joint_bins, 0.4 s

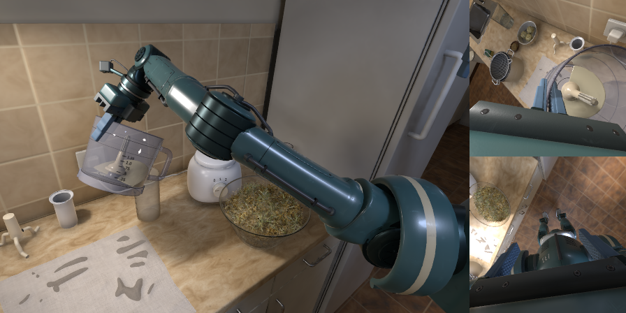R joints 163 2 -112 63 -17 111 -120, 288 15 1493, 0 0 -100, 0 -100 0, 110. L joints -4 117 -13 57 -96 86 -152, 256 808 1267, -28 55 -79, 81 -31 -50, 6. Torso joints 505. Camera -306 465 1596, 86 4 -52, 10 -99 9

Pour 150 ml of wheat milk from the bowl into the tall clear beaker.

128 128 128 128 128 128 128 255 77 124 141 107 119 101 97 0 128
